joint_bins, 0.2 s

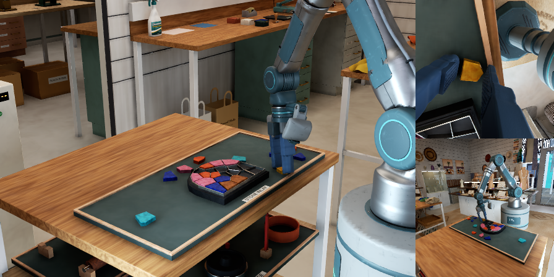R joints 44 31 120 3 41 -87, 341 -287 910, -14 18 -98, -64 74 22, 37. Torso joints 211. Base. Camera 134 1070 1516, 29 -89 -35, -95 -30 -1

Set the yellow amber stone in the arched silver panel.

128 128 128 128 128 128 52 128 128 128 128
